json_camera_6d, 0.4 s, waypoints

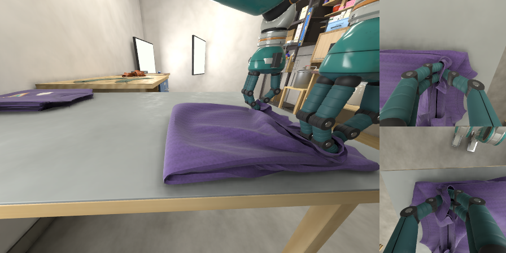R 213 21 192, 4 91 42, -100 6 -3, 0, tips 0 -6 142, 12 10 145, -12 7 144. L 206 -66 380, 3 90 43, 100 -5 3, 0, tips 0 5 142, 12 -8 145, -12 -8 145. Base. Head 15 25. Camera 140, 0 -91 -42
{"right": {"position": [0.213, 0.021, 0.192], "rotation": [0.053, 0.415, -0.908, -0.998, 0.059, -0.031], "gripper": 0.000, "thumb": [0.000, -0.006, 0.142], "index": [0.012, 0.010, 0.145], "middle": [-0.012, 0.007, 0.144]}, "left": {"position": [0.206, -0.066, 0.380], "rotation": [-0.046, -0.430, 0.902, 0.998, -0.047, 0.029], "gripper": 0.000, "thumb": [0.000, 0.005, 0.142], "index": [0.012, -0.008, 0.145], "middle": [-0.012, -0.008, 0.145]}, "base": [0.000, 0.000, 0.000], "head": [0.260, 0.435]}

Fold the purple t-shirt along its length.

{"right": {"position": [0.222, 0.022, 0.193], "rotation": [0.052, 0.413, -0.909, -0.994, 0.106, -0.009], "gripper": 0.000, "thumb": [0.000, -0.011, 0.143], "index": [0.012, 0.012, 0.144], "middle": [-0.012, 0.012, 0.145]}, "left": {"position": [0.214, -0.065, 0.381], "rotation": [-0.046, -0.428, 0.902, 0.996, -0.092, 0.007], "gripper": 0.000, "thumb": [0.000, 0.011, 0.143], "index": [0.012, -0.012, 0.145], "middle": [-0.012, -0.012, 0.145]}, "base": [0.000, 0.000, 0.000], "head": [0.260, 0.435]}
